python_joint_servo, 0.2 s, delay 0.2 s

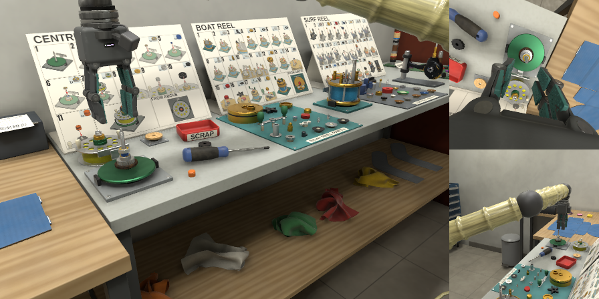R joints 112 21 70 68 113 87 -89, 911 -74 140, 1 0 -100, 74 67 0, 47. Torso joints 413. Base. Camera 641 521 313, 10 -91 -39, -100 -9 -3
arm.servo_j([1.958, 0.367, 1.225, 1.190, 1.972, 1.526, -1.556])
arm.gripper.move(0.047)
torso.move(0.413)
base.move(0.000, 0.000, 0.000)

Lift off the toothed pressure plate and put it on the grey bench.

arm.servo_j([1.913, 0.379, 1.207, 1.268, 1.947, 1.453, -1.499])
